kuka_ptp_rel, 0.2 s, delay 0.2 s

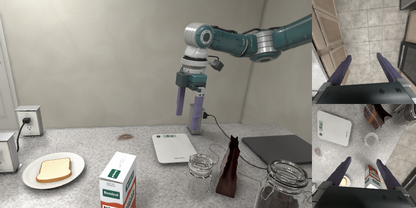R joints 24 59 -21 98 61 -99 5, 318 -363 264, 3 -3 -100, -21 98 -4, 80. L joints 60 46 -59 75 68 -92 22, 397 295 267, 0 0 -100, 0 100 0, 80. Torso joints 869. Camera 501 172 516, -16 -92 -36, -99 15 4

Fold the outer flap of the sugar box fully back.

R: PTP_REL {A1 6.96, A2 -5.44, A3 -4.81, A4 -4.47, A5 -3.46, A6 -0.70, A7 -6.65}
